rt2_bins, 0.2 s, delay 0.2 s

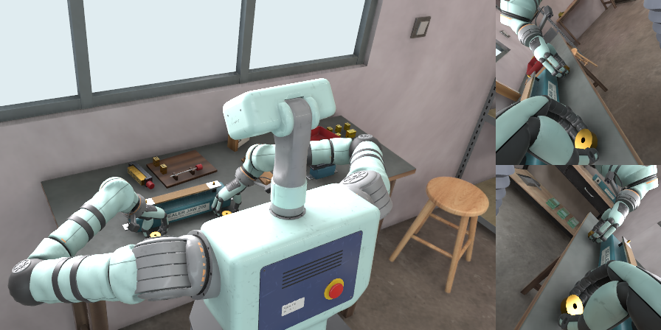R 440 -110 866, 0 0 -100, 17 99 0, 22, tips 13 21 104, 18 55 105, 4 55 105. L 442 109 867, 0 -1 -100, -18 98 -1, 21, tips 13 -21 104, 18 -56 105, 4 -54 105. Base. Camera -500 469 1787, 69 -46 -56, -51 -86 9

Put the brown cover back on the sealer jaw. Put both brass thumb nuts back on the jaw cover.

0 128 128 130 128 128 128 233 128 128 128 128 128 128 128 128 128 128 128 129 128 128 128 236 128 128 128 128 128 128 128 128 128 128 128 128
